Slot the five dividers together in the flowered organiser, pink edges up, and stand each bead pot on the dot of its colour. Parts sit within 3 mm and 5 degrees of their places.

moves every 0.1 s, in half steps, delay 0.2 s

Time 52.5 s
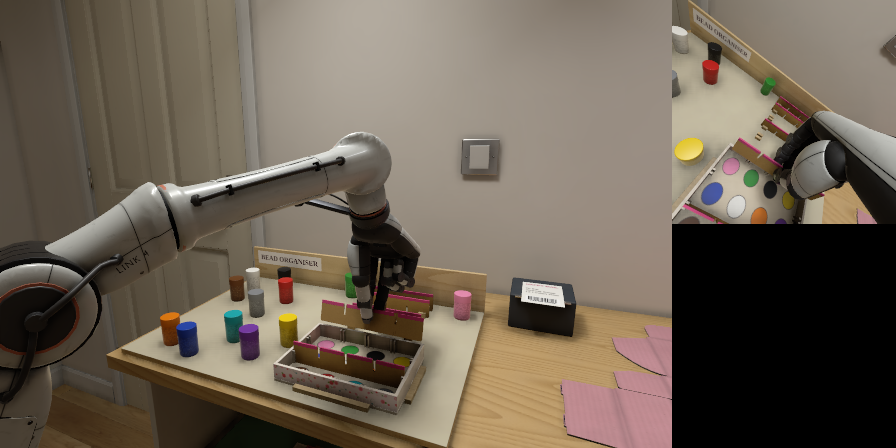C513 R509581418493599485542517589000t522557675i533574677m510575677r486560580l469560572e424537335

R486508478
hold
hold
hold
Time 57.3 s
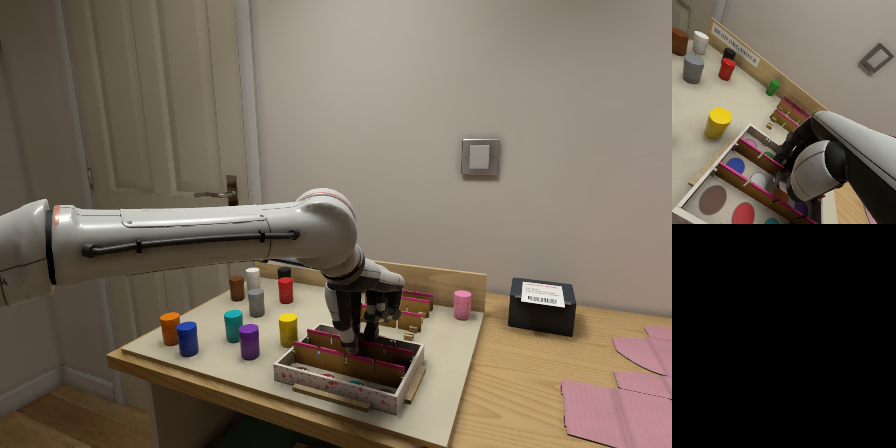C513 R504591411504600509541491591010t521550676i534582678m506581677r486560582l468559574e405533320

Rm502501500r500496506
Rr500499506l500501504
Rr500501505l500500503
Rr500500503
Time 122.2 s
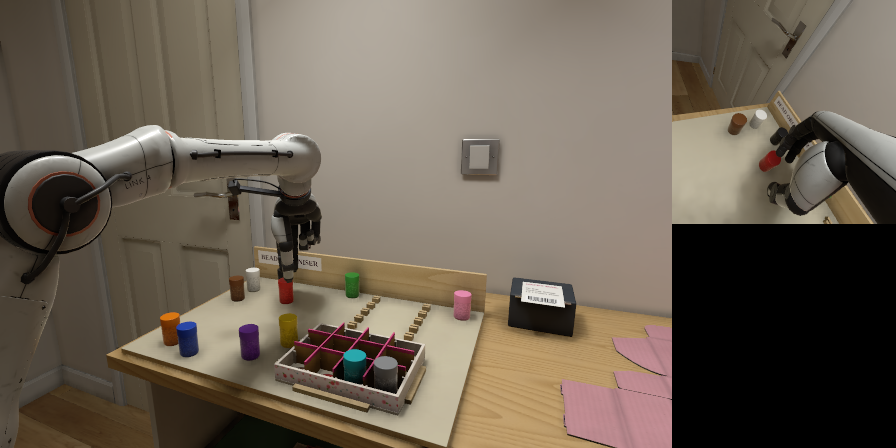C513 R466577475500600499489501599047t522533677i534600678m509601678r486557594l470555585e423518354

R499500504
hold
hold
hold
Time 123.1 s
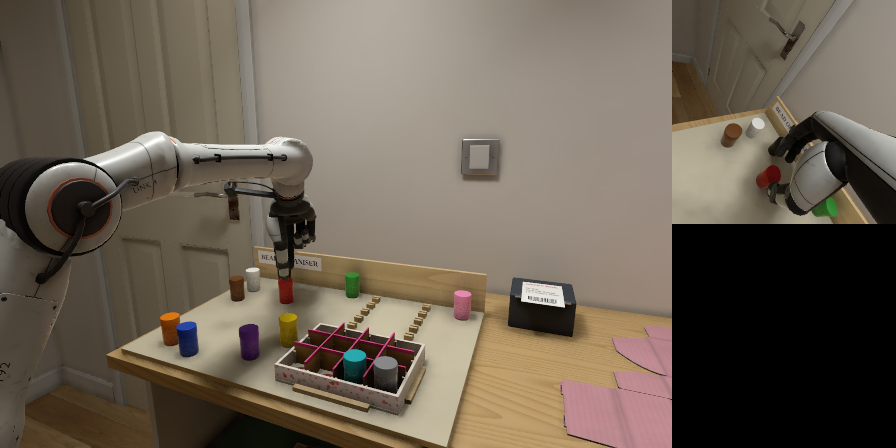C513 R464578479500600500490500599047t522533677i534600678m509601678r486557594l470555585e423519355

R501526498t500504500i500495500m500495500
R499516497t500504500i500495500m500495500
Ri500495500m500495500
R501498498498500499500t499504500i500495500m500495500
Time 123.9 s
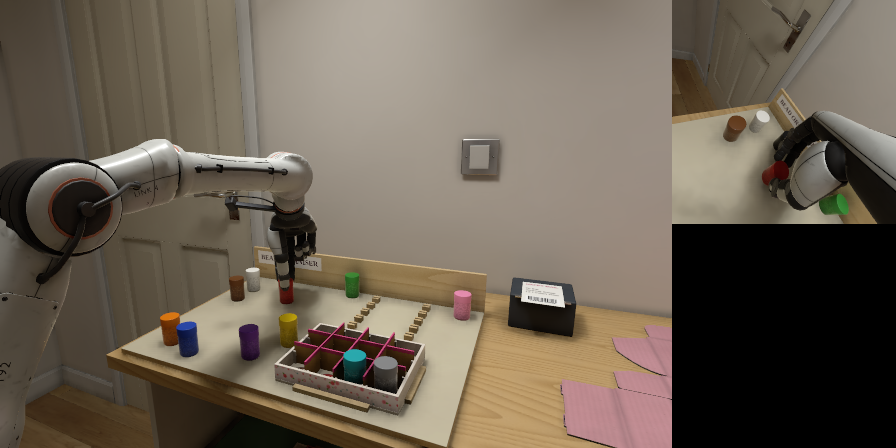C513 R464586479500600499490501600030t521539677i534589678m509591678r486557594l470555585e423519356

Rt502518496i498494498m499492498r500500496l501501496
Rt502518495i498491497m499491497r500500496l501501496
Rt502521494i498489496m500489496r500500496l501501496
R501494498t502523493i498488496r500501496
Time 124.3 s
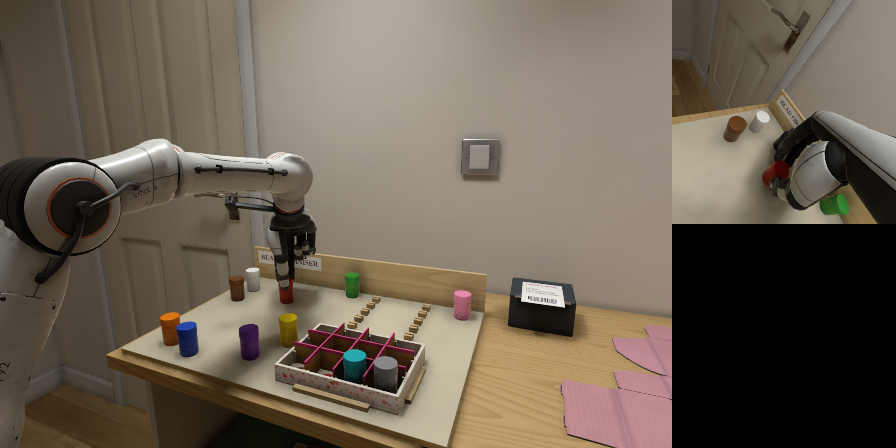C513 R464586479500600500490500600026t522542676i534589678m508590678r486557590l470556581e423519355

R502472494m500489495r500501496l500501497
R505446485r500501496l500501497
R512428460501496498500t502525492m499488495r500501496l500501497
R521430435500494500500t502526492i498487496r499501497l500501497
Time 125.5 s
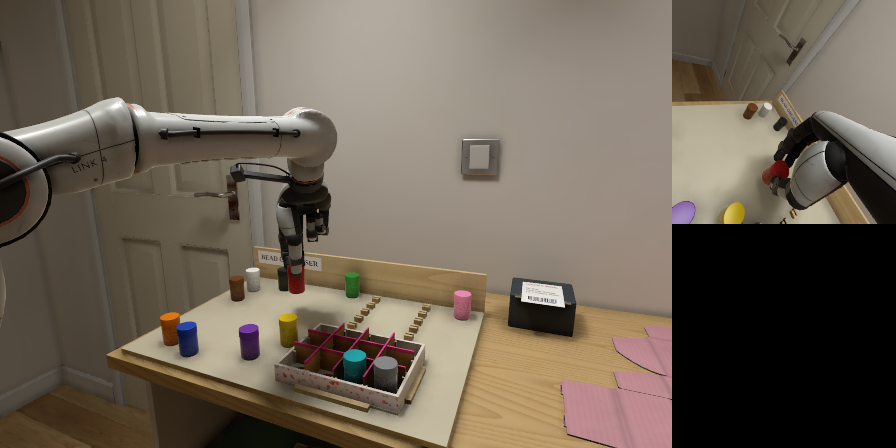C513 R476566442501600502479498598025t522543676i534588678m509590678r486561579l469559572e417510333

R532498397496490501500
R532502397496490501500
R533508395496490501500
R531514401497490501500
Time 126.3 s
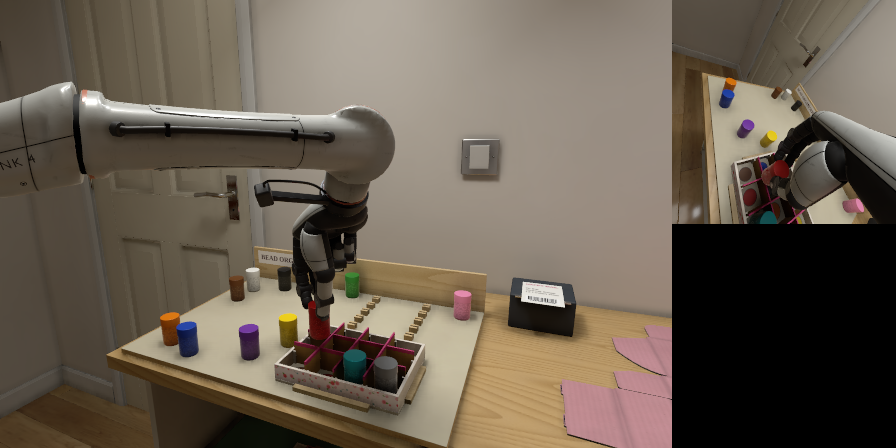C513 R490571400501600502466498594025t522543676i534588678m509590678r486561579l469559572e413508323

R499546497
R498532499
R498516499
hold
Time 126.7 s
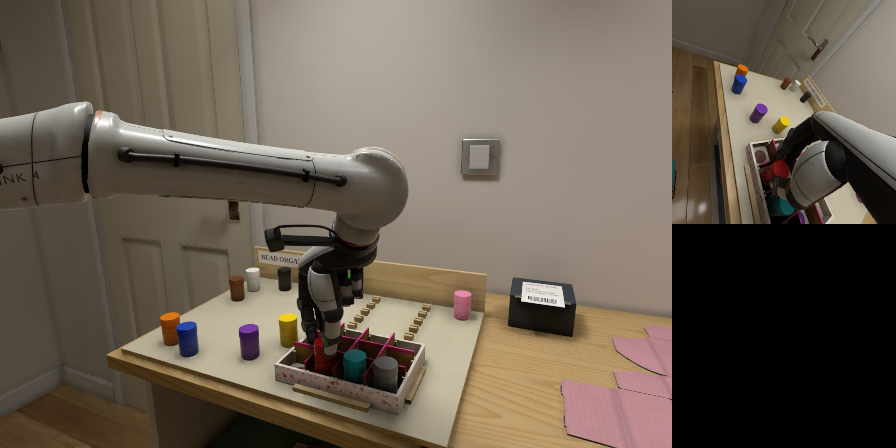C513 R491583396500600501465500594025t522543676i534588678m509590678r486561579l469559572e414509323

hold
R501498498
hold
hold
hold
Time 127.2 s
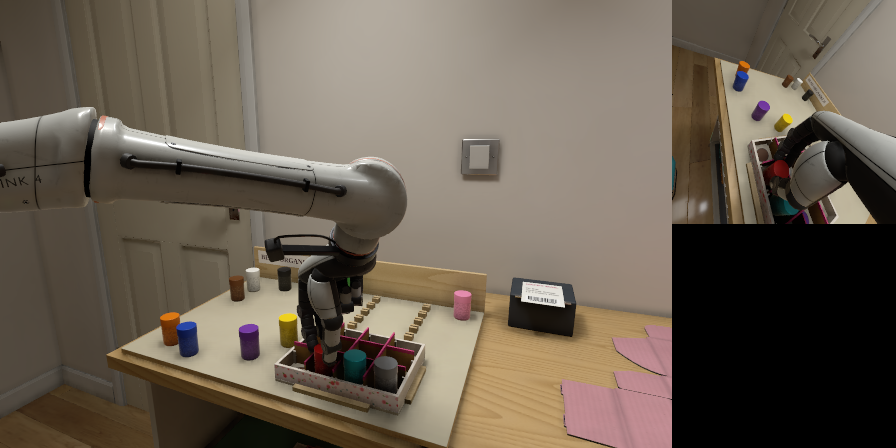C513 R491584396501600500465500594025t522543676i534588678m509590678r486561579l469559572e415509323

hold
hold
R497500501
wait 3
R501500498t501516496i498492498m499492497
Rt499500500i500499500m500499500
R499500497t500499500i500501500m500501500
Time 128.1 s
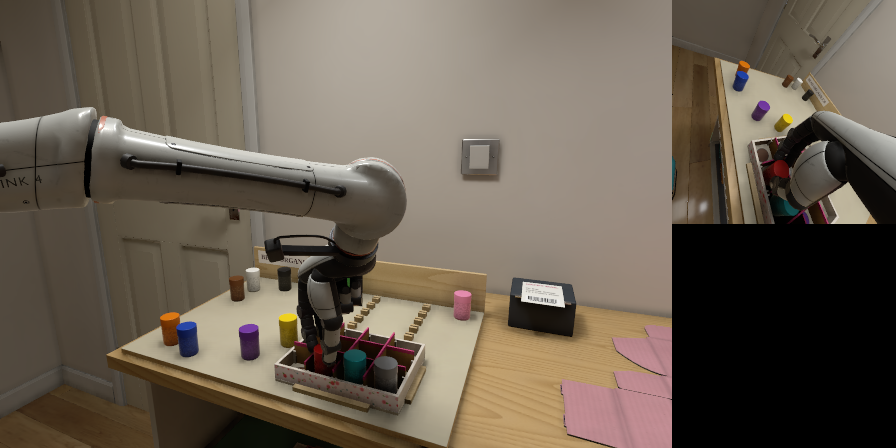C513 R491584397501600500465500594025t522543676i534588678m509590678r486561579l469559572e414509323

R499502497t500499500i500502500m500502500
Rt501499500i500502500m500502500
Rt500498500i500503500m500503500
Rt500496500i500506500m500505500r500498505l501498505
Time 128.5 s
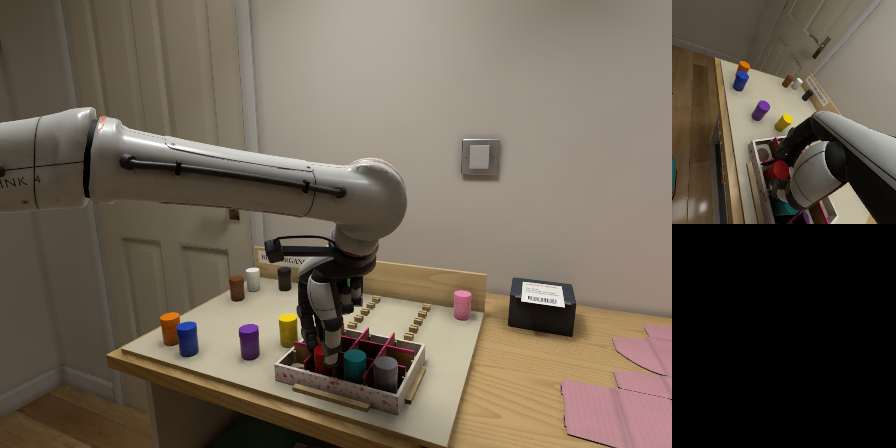C513 R491584396501600501465500594030t521540677i534590678m509592678r486561579l469559572e414509323

Ri499507500m500504500l500498504
Rt500497500i499507501m500502500r500497509l501498508
R500496500t500495500i499506501m500502500r500499506l500499505
R498478499500498500500t500493500i500505500m500505500r500500505
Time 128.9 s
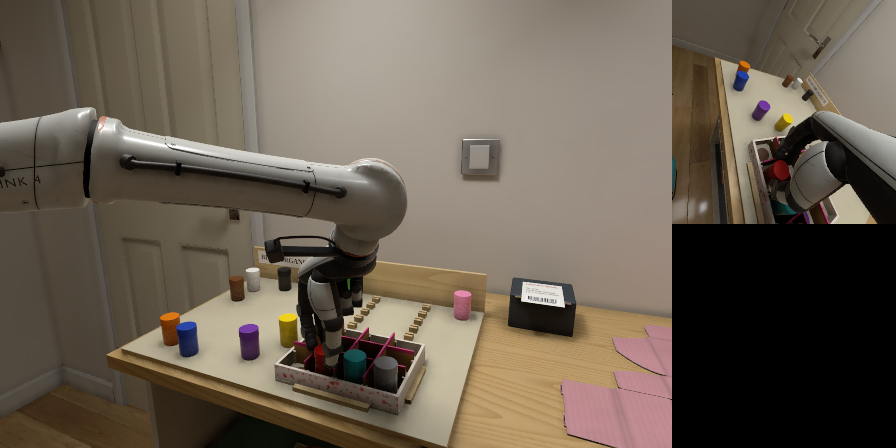C513 R491584396501600500465500594039t521537676i533597678m509596678r486558585l469557577e414509323

R490460503500496500500t500496500i500502500r500500503l500500502
R462460516500486500500t500499500m500502500r500500503l501500502
R432474531499474502500t500501500i500499500r500500503l501500502
R412486539500466500500r500499502l501500502
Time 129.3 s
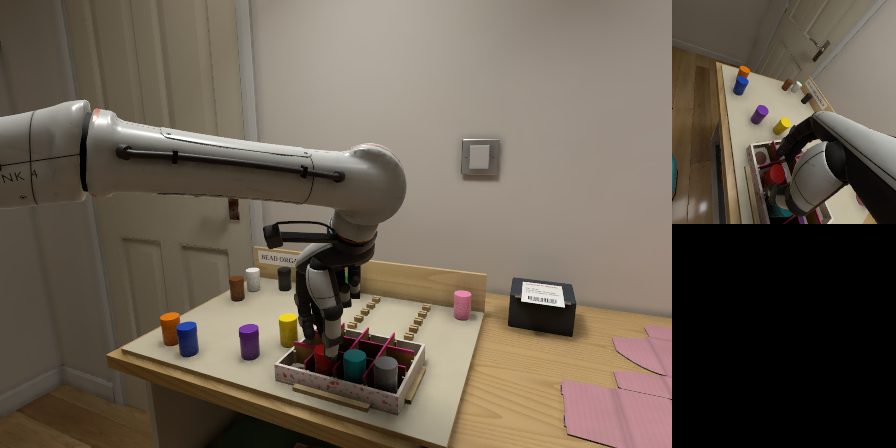C513 R488578398501600501460500592049t521531676i533601678m509601678r486558591l469556582e413508323

R404494543500462500500t500501500
R403498542499462502500r500499501l500499502
R402500544499462502500
R401500546501462503500
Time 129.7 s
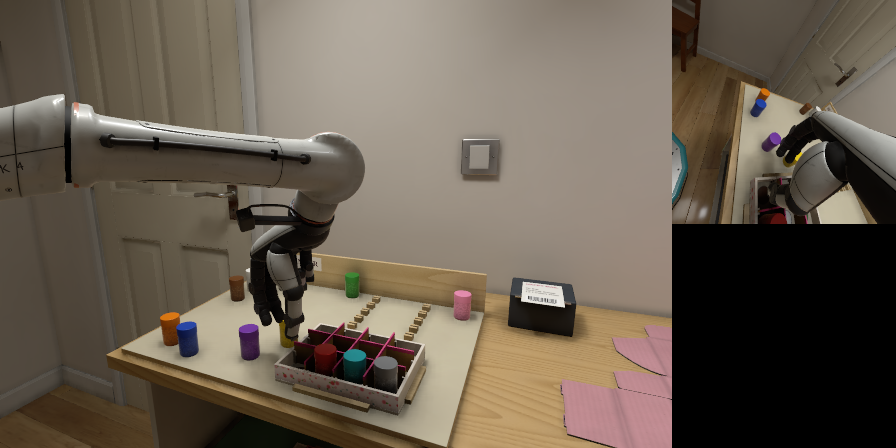C513 R468577407501600500437501578047t521532676i533601678m509601678r486557594l470556584e409508323

R402498544501462504500
R400498543501462504500l501500500
R402500544501462503500
R402500544501462503500
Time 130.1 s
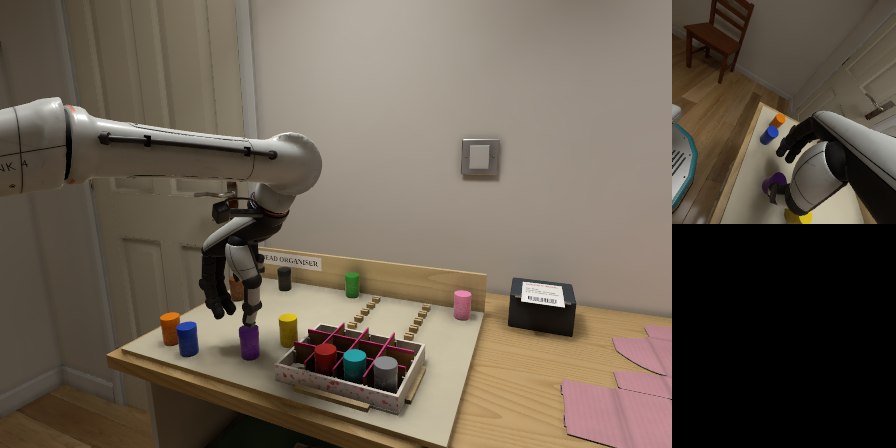C513 R447577416501600500418501557047t521532676i533601678m509601678r486557594l470555585e408508325

R404498545501462503500
R406498543501464503500
R410502540501466503500
R427506532501472504500
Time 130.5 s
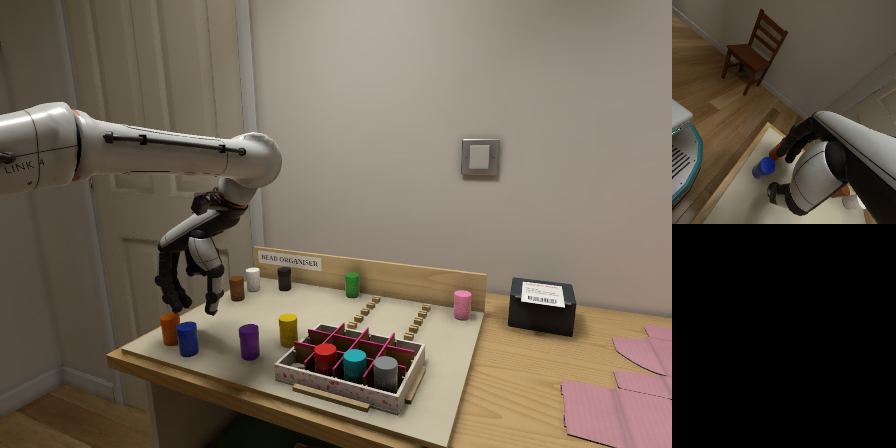C513 R426577426501600500405501531047t521532676i533601678m509601678r486557594l470555585e409509330

R452508521501482504500
R478506509501492503500
hold
hold
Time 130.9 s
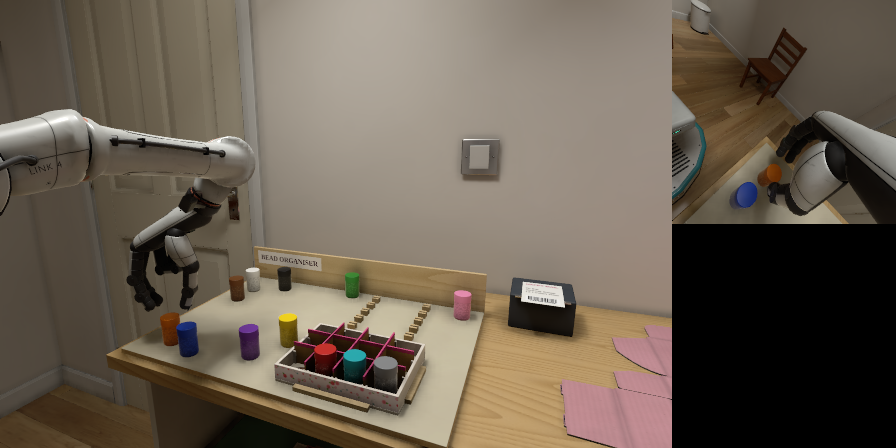C513 R414578431501600500401501516047t521532676i533601678m509601678r486557594l470555585e409510335

hold
hold
hold
hold
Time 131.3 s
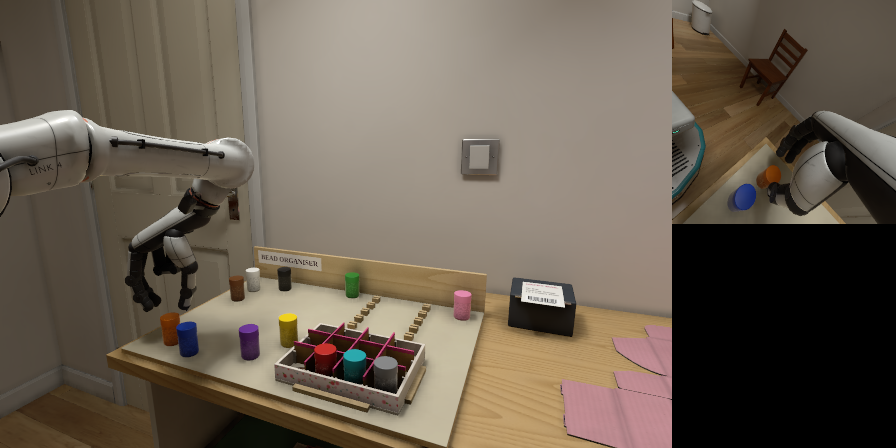C513 R414578431500600500401500516047t521532676i533601678m509601678r486557594l470555585e409509335

R501514498t500504500i500495500m500495500
R503530499
R503534499t500504500i500495500m500495500
R501528498t500504500i500495500m500495500
R501516498i500495500m500495500
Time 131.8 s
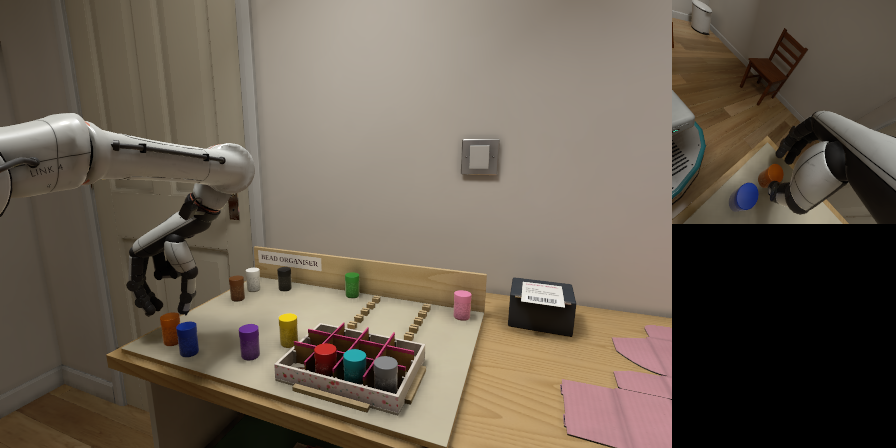C513 R414582431500600500401500516039t521536676i533596678m509596678r486557594l470555585e409510335

Rt500504500i500495500m500495500
Rt500504500i500495500m500495500
Rt500499500i500495500m500499500
Rt500506499i500497499m500497499r500500499
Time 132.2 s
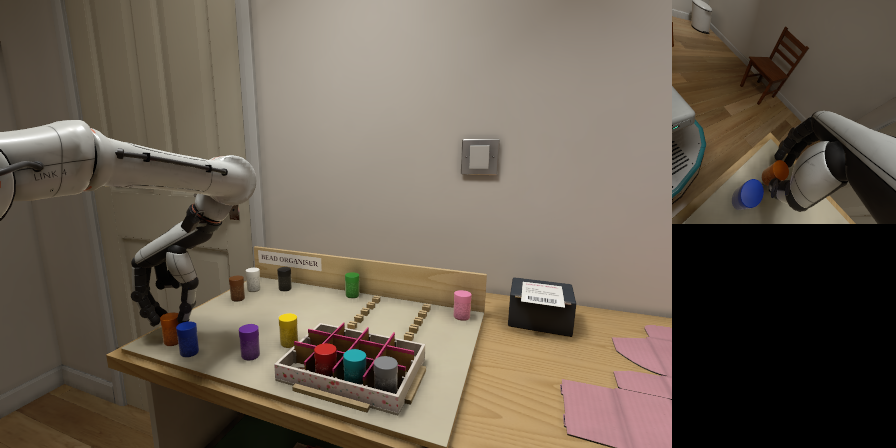C513 R414585431500600500401500516030t522539677i533590678m509590678r486557594l470555585e409510336

Rt501520494i499492497m500492496r500501496l500501497
Rt503532490i498488495m499487494r500500496l501500496
Ri498487495m499487494r500500496l501501496
Ri498485495m499485494r500500496l501501496
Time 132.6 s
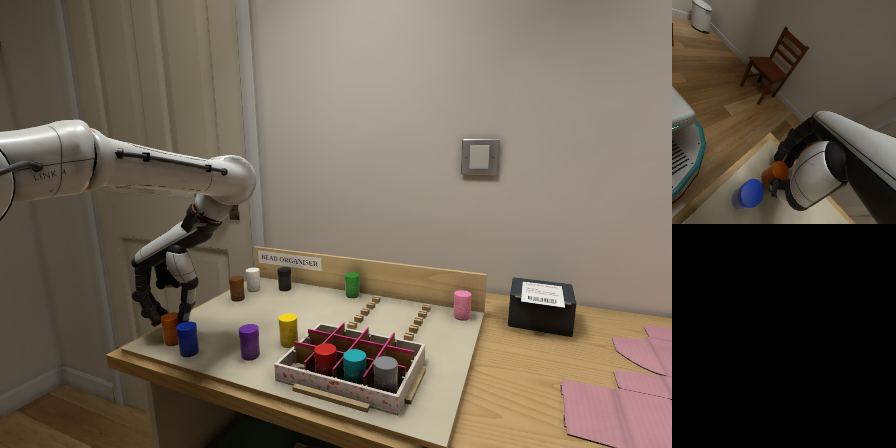C513 R414585431500600500401500516026t521541676i534589678m509589678r486557591l470556583e409510336

Rt503529490r500500496
R501494498t503531490i497485495m500485494r500501496l500501497
R501472498i497484495r500501496l500501497
R501446498t503532489r500501496l500501497
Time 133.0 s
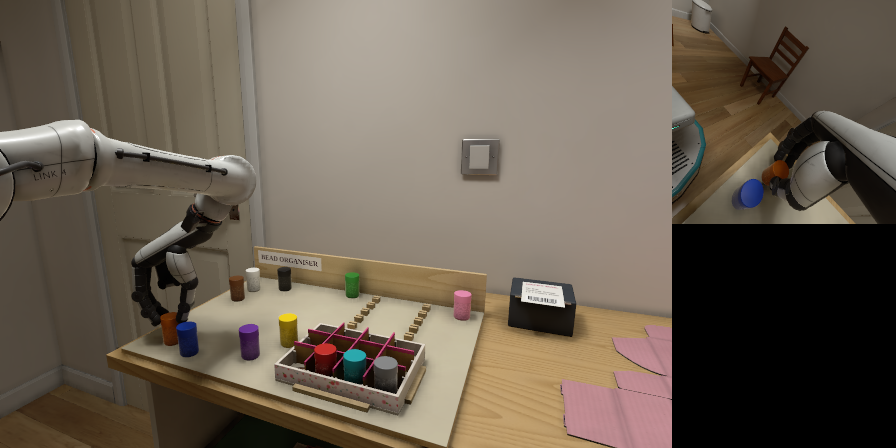C513 R414585431500600500401500516025t522542676i534588677m508588677r486557587l470557578e409510336

R506426496m500484494r499501496l500501497
R515424493500504500500t503533488l500501497
R546440484500516500500m499484493r499502498
R579460475499526502500
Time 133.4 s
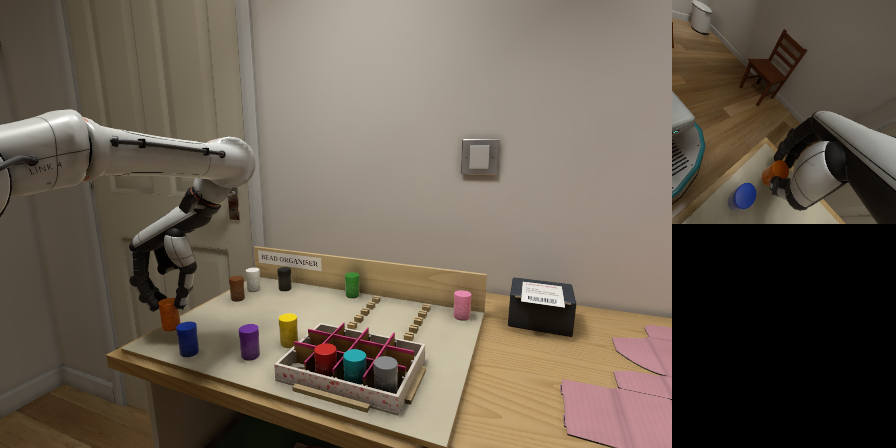C513 R415573431500600500401500517025t522542676i534588678m509589678r486558582l469558574e409509334

R598482469499530502500
R605494467500534500500t503532489i497483494r500502499
R606502465499534497500
R606502465499534497500
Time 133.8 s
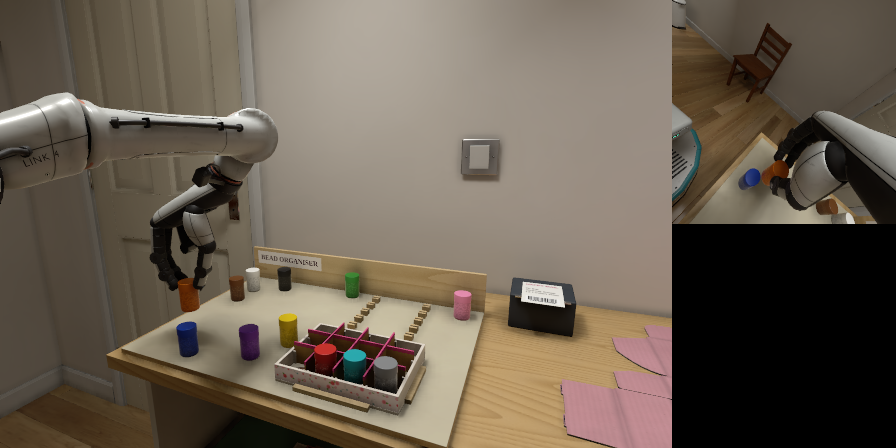C513 R432566426499600501407498536025t522543676i534588678m508589678r486560580l469559573e411509331

R607500466499534497500
R605500467499534497500
R605502467499534497500
R606502465499534497500
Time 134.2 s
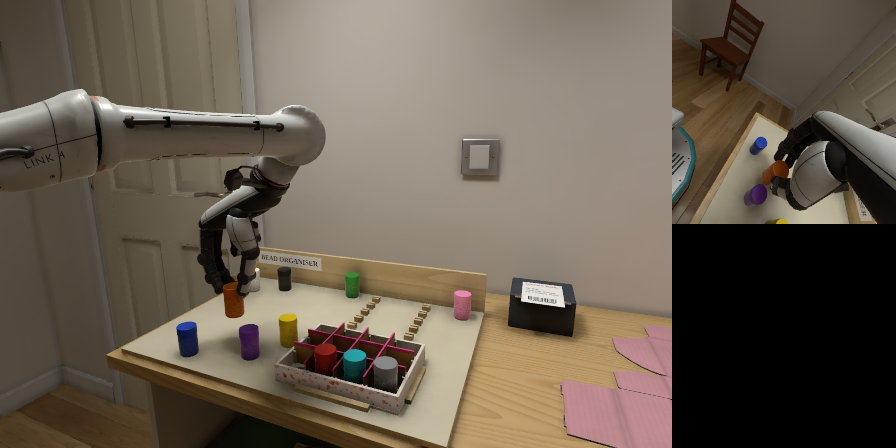C513 R455566419499600501419498558025t522543676i534588678m508589678r486561580l469559572e414509330

R603500466499532497500
R607500467499534497500
R607500467499534497500
R602502468499532497500
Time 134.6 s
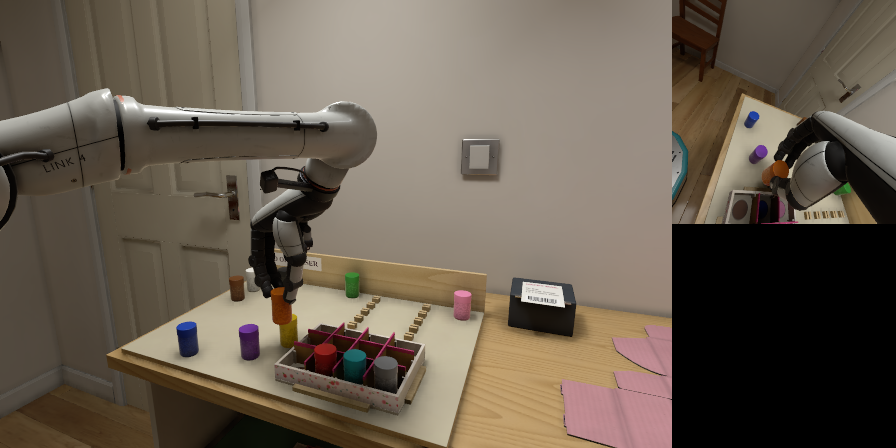C513 R478566412498600500436499577025t522543676i534588678m508589678r486561580l469559572e421511330

R603508466499532496500
R593516469501530496500
R567534479501522496500
R536552489499512497500
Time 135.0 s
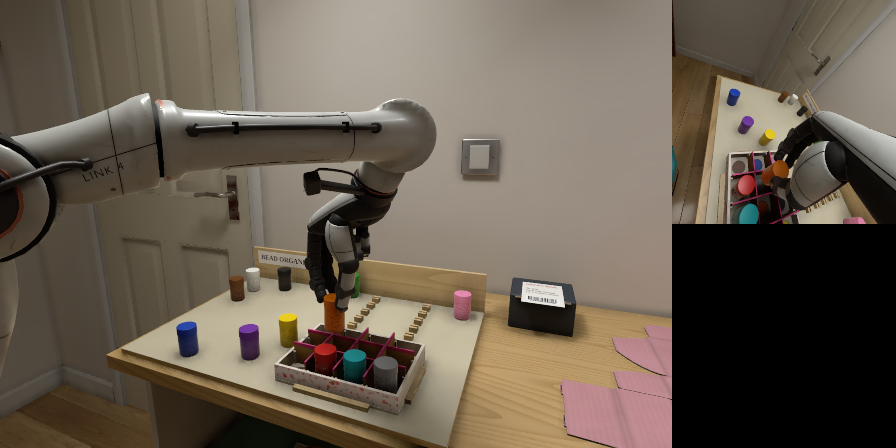C513 R501567405499600500457499590025t522543676i534588678m508589678r486561580l469559572e430513331

R512560496
R503560499
R497546501
R496532501
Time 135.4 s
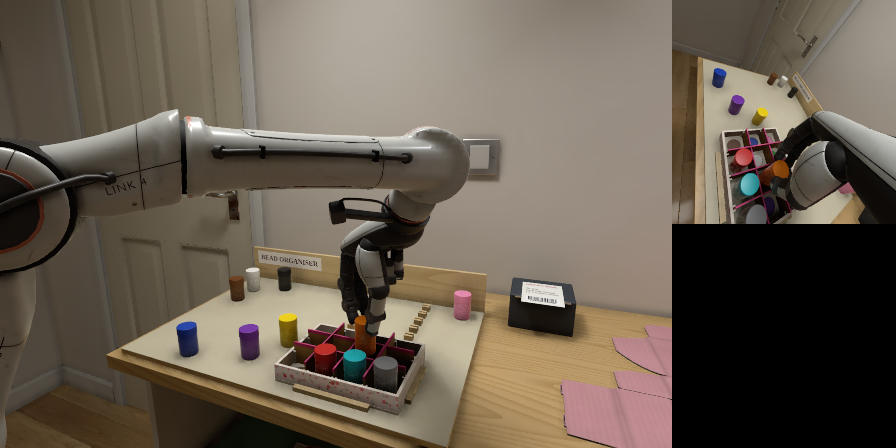C513 R508579403498600500465499594025t522543676i534588678m508589678r486561580l469559572e432514331

R498514499
R498502499501500498500
hold
hold
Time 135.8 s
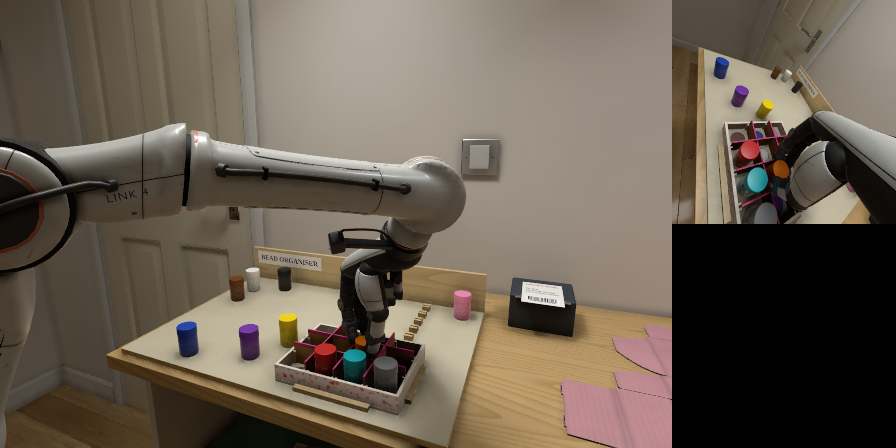C513 R508584403499600500465500594024t522543676i534588678m508589677r486561580l469559572e431514331

hold
R501502498t501517496i498491498m500492497
Rt500501500i500499500m500499500
Rt500499500i500501500m500501500
Rt500499500i500502500m500502500
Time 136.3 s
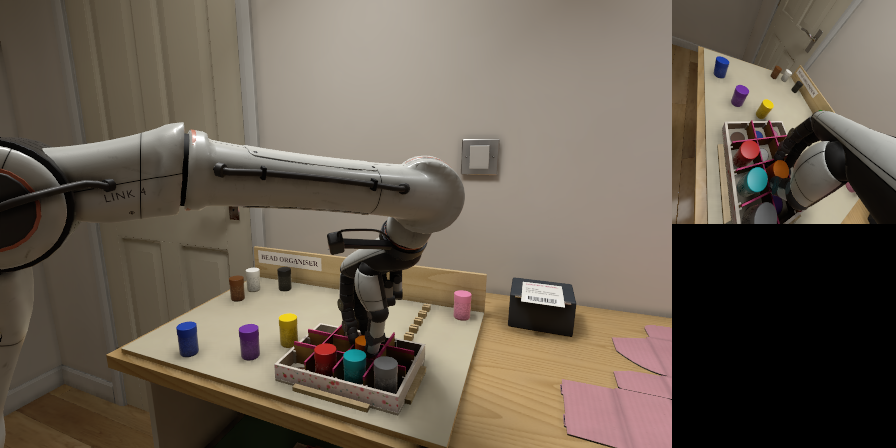C513 R508584403500600500465500594026t522542676i534588678m508589678r486561580l469559572e431513331

Rt500499500i500502500m500502500
Rt500498500i500503500m500502500
Rt500495500i500506500m500506500r500497504l500500503
Rt499494500i499507500m501505500r500496505l500498505
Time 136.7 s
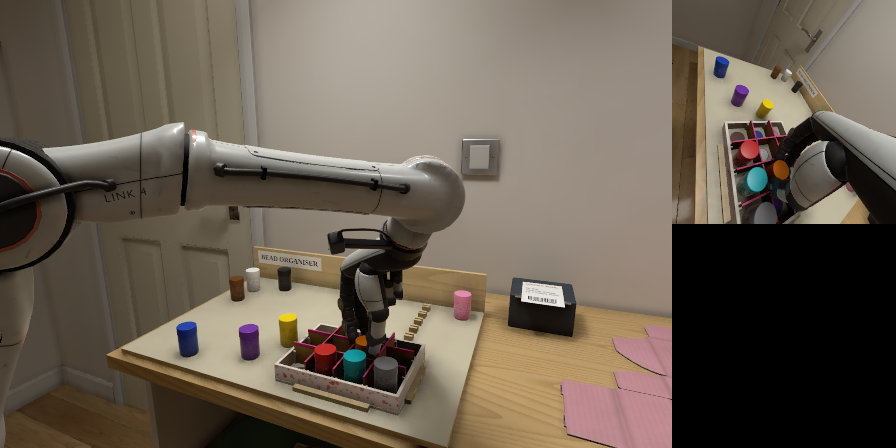C513 R508584403500600500465500594030t522540676i534591678m508592678r486561580l469559572e431514331

Ri499506500r500498508l501496506
R498498499t499494500i500506500m501502500r500499505l501498506
R498480499t500493500i500507500m500505500r500500503
R494460506i500502500r500500503l500501504
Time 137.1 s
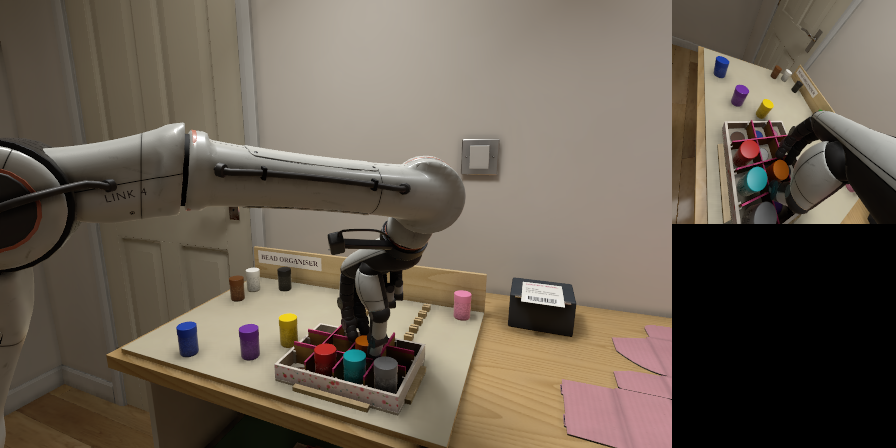C513 R508584403500600500465500594040t521535676i533598678m509596678r486557587l469556578e431514331

R477460530500504500500t500500501m500502500r500500503l501500503
R457474557500506500500i500498500r500500503
R446486574500506500500t500503500r500500503l501499502
R439494583501506498500
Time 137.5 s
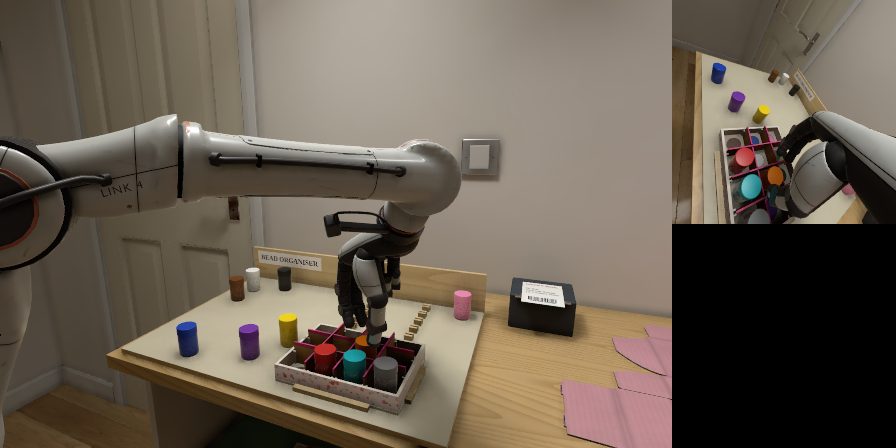C513 R505578407499600500466500594049t521530677i533601678m509601678r486557591l470556583e428513331

R439498584503506499500
R439498584503506499500
R439498584503506499500
R439498584503508499500
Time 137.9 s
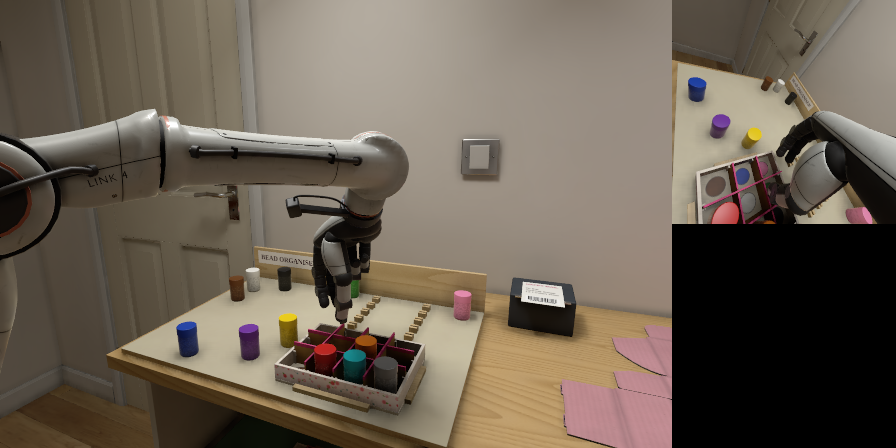C513 R492577425500600499471500596047t521533676i533600678m509600678r486557593l470555585e424512334

R439498584504508501500
R439498584504506501500
R439498584503506499500
R438498586503506499500
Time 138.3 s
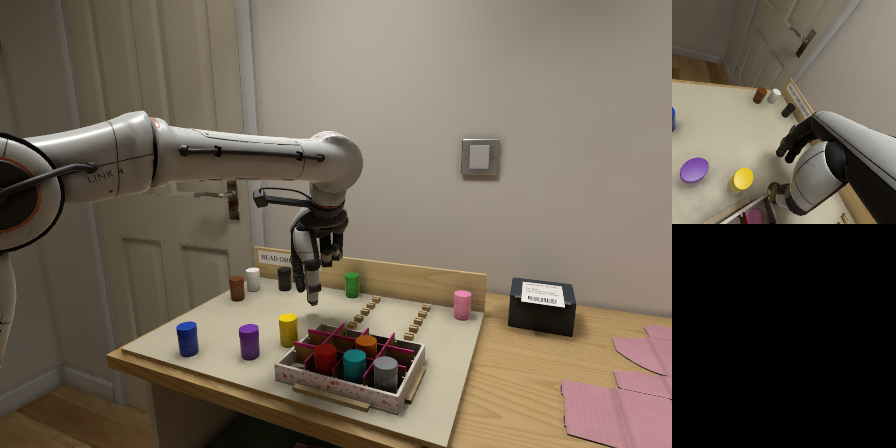C513 R479577444499600499476501597047t521532676i533600678m509600678r486557593l470555585e421512339

R438498586504508499500
R439500584504508499500
R439498584504506499500
R440498585503506499500
